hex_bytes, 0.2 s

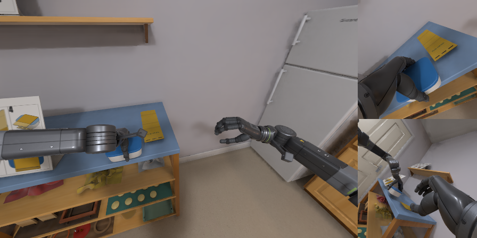R 159 336 368, -86 50 11, -50 -87 6, 35, tips 15 22 124, 20 72 125, 4 71 125, -13 72 121, -27 74 109. L -225 407 380, -4 99 15, 25 16 -95, 96, tips 16 7 124, 21 -108 123, 4 -102 125, -13 -104 122, -28 -100 105. Base. Head 5 28. Camera 1326, -1 57 82, 100 1 0

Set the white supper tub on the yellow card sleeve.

800800800800800800A4080080080080080080080080080080080080080080080095B6AA7CD8027E27D725B800800800800800800800800800800800800800800800800800800800800
